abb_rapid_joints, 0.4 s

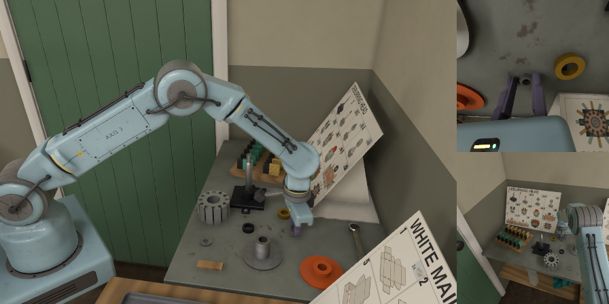R joints 26 54 -2 78 -12 55 -14, 608 -283 14, 0 0 -100, 50 87 0, 27. Torso joints 480. Camera 63 -749 606, 52 71 -47, 81 -59 -1
MoveAbsJ [26.0,54.3,-2.2,78.4,-12.0,55.1,-14.0], vmax, fine, tool0;
g_MoveTo 27.0;
Set_torso [480.4];

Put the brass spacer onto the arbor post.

MoveAbsJ [25.2,54.6,-3.2,76.0,-12.7,60.1,-12.9], vmax, fine, tool0;
g_MoveTo 30.0;
